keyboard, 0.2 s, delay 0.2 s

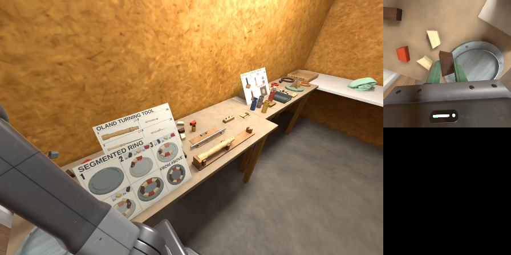R -571 566 310, 0 100 0, 92 0 -39, 27. Base. Camera 689, 0 60 80, 100 0 0

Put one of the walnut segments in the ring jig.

> a3 s32 q8 x27
